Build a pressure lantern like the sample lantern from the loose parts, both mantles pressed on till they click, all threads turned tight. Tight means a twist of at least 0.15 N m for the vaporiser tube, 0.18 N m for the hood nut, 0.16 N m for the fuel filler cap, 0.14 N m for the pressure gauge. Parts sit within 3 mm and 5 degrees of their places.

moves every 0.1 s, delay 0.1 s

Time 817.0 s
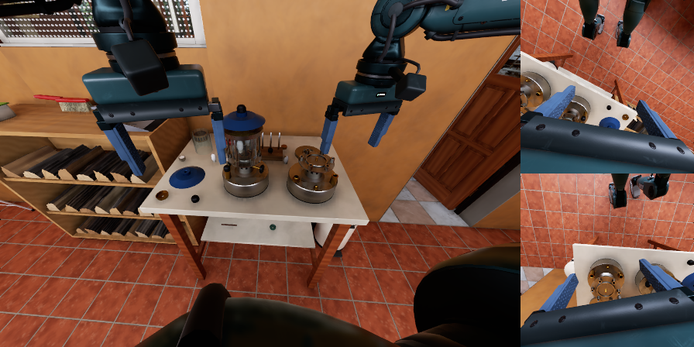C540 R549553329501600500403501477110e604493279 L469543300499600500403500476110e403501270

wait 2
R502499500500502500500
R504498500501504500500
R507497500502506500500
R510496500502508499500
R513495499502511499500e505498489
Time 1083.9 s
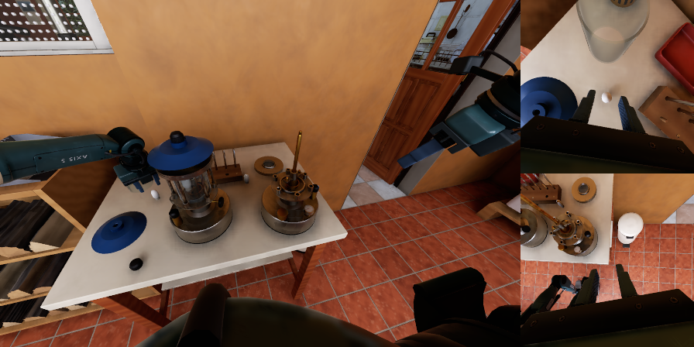C540 R575554319479591537588501548032e632543253 L403607356477594525573499568042e392535276

L502519501500499501500
L501521501
L501519500500500500500
L500515499
L500508500
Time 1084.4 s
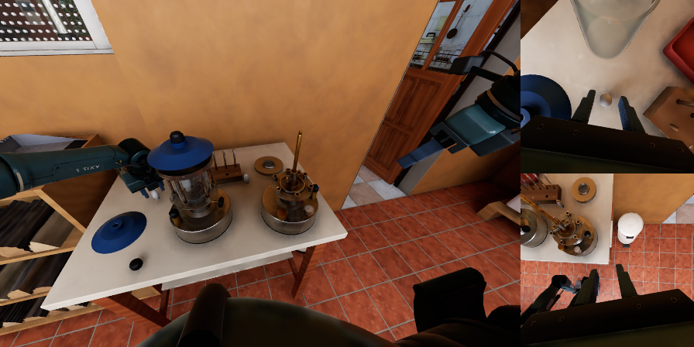C540 R575554319479591537588501548032e632543253 L404617357476594525572500569042e393540277

hold
hold
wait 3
L499500499
hold
L499500500
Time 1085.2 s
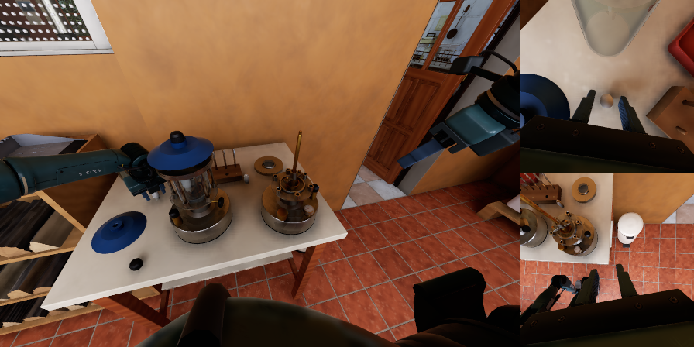C540 R575554319479591537588501548032e632543253 L404618357476594525572500569042e393540277

hold
hold
L500500500500500500460
L500500500500500500460
L500500500500500500462
hold
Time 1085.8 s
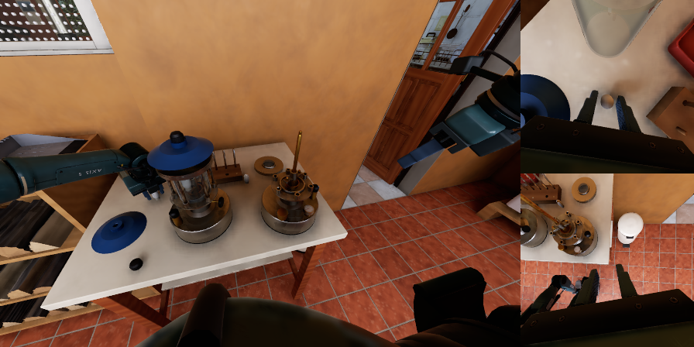C540 R575554319479591537588501548032e632543253 L404618357476594525572500569024e393540277

hold
hold
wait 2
L500490500e500490499
L501478503500501500500e500487499
L506467512500506500500e504486502
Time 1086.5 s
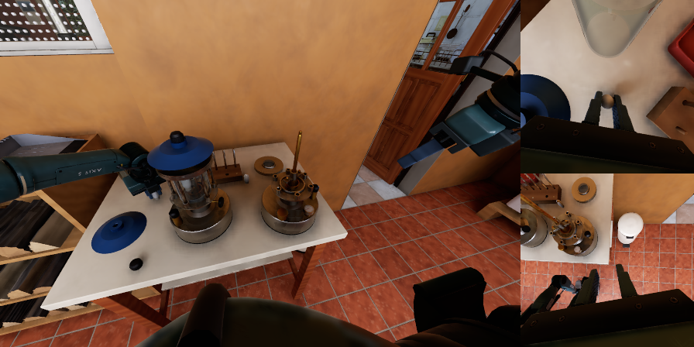C540 R575554319479591537588501548032e632543253 L404615357476594525573500569019e393537277

L511462522500512500500
L514457529500515500500
L515457530500516500500
L515457531500517500500
L517458530500517500500
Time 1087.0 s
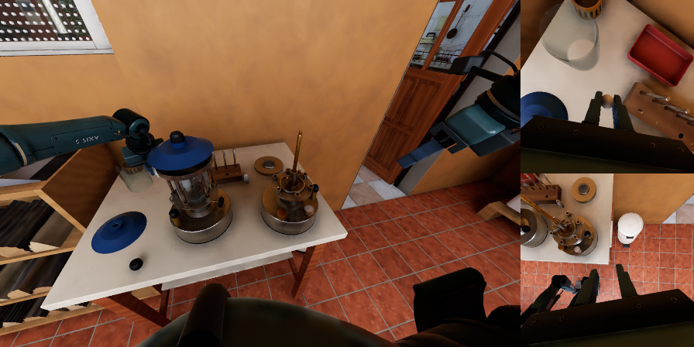C540 R575554319479591537588501548032e632543253 L410594370483594530587500550019e402531283

L524460527500518500500
L532463523501520500500
L541470516501520501500
L548478509500520501500
L552487501500519500500
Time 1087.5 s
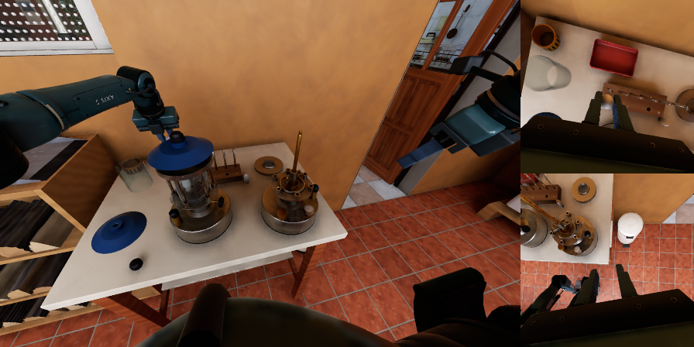C540 R575554319480591537588500548032e632543253 L427575381494594534599500516019e418527290

L554493495500518499500
L555497491500517499500
L555499489500516500500
L555501488500516500500
L554501488500516499500
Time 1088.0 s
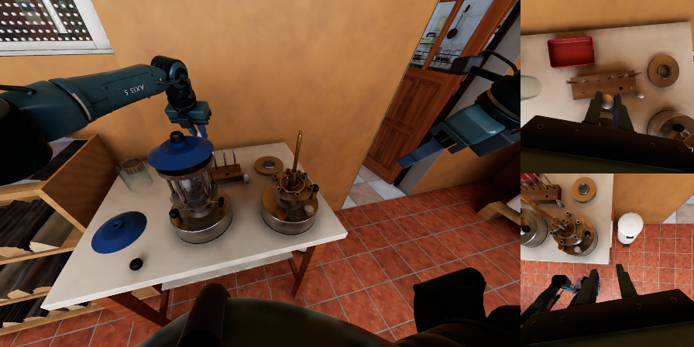C540 R575554319479591537588501548032e632543253 L456572378505594534599501484019e423525291

L554500486500516499500
L553500482500516500500
L551500477500516500500
L549500473500517499500
L544499468500517499500e503493499
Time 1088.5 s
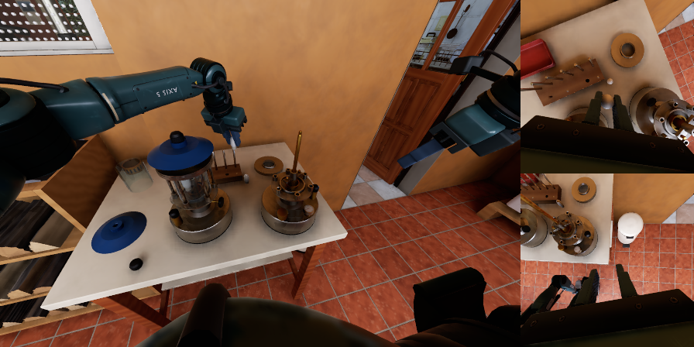C540 R575554319479591537588501548032e632543253 L484572368515594531589500455019e430525292

L541499463500517500500
L538500459500516500500
L535500457499516500500
L532500458499515499500
L530499460500514499500
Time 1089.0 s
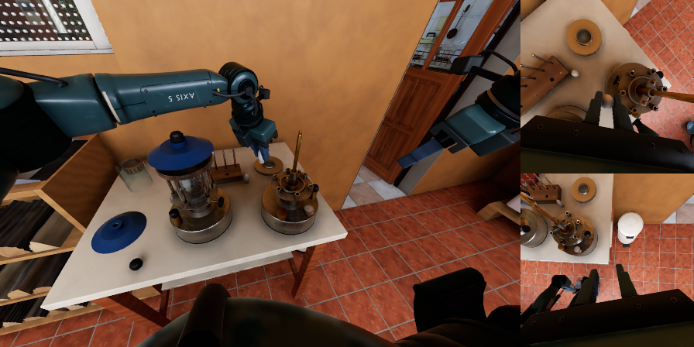C540 R575554319479591537588501548032e632543253 L505572347524594525572501430019e430521291

L523500468500511500500
L516500478499508500500
L508500489499504500500
hold
L500500500
